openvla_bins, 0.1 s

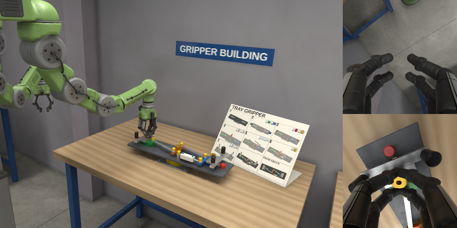R -128 107 1483, -4 95 32, 80 -16 58, 0, tips 20 -5 145, 18 2 145, -18 2 145, -18 -4 145. L -753 -30 1637, -4 95 32, -92 9 -38, 23, tips 19 19 146, 18 -19 146, -18 -19 146, -18 18 146. Base. Camera 1534, 4 -95 -32

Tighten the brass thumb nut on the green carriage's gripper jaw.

128 128 128 128 131 129 0 128 128 128 128 128 128 128 128 128 128 128 128 128 128 128 128 128 128 46 128 128 128 128 128 128 128 128 128 128 128 128 128 128 128
